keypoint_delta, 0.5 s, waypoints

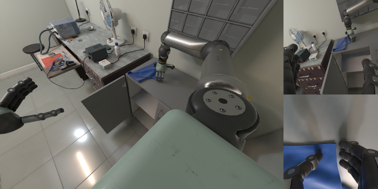R 149 569 652, 0 100 5, -18 5 -98, 33, tips 0 -26 145, 23 25 146, 0 25 147, -23 25 147. L -365 303 229, 55 8 83, 73 43 -53, 126, tips 0 76 145, 23 -74 147, 0 -74 147, -23 -74 147. Camera 1391, 0 78 63, 100 0 0

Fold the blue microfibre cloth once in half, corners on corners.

R500506499500500505499500496t500499499i500500500m500500500r500501500 L500500499500500501500500501
